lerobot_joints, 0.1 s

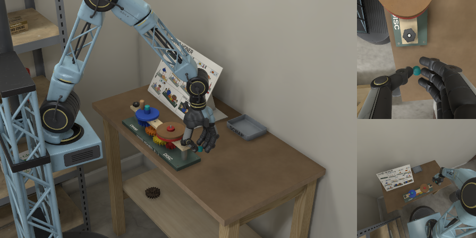R joints 30 18 1 124 0 35 -31, 520 -250 129, 4 -1 -100, 100 3 4, 17, tips 0 -20 175, 30 15 177, 0 21 178, -30 16 177. Torso joints 494. Base. Camera -333 -1745 1321, 39 76 -53, 89 -46 0
{"j1.pos": 30.2, "j2.pos": 18.2, "j3.pos": 1.5, "j4.pos": 124.2, "j5.pos": 0.3, "j6.pos": 35.1, "j7.pos": -30.7, "grip.pos": 11, "thumb_x.pos": 0.0, "thumb_y.pos": -20.0, "thumb_z.pos": 175.0, "index_x.pos": 30.3, "index_y.pos": 15.2, "index_z.pos": 176.6, "middle_x.pos": 0.0, "middle_y.pos": 20.8, "middle_z.pos": 178.4, "ring_x.pos": -30.3, "ring_y.pos": 16.0, "ring_z.pos": 176.6, "t1.pos": 494.2, "forward.pos": 0.0, "left.pos": 0.0, "turn_left.pos": 0.0}

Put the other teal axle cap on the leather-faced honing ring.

{"j1.pos": 26.0, "j2.pos": 13.4, "j3.pos": 2.4, "j4.pos": 127.8, "j5.pos": 0.2, "j6.pos": 36.7, "j7.pos": -25.5, "grip.pos": 2, "thumb_x.pos": 0.0, "thumb_y.pos": -14.5, "thumb_z.pos": 173.0, "index_x.pos": 30.3, "index_y.pos": 15.4, "index_z.pos": 176.3, "middle_x.pos": 0.0, "middle_y.pos": 14.4, "middle_z.pos": 176.1, "ring_x.pos": -30.3, "ring_y.pos": 15.6, "ring_z.pos": 176.5, "t1.pos": 494.2, "forward.pos": -0.1, "left.pos": 0.0, "turn_left.pos": 0.0}
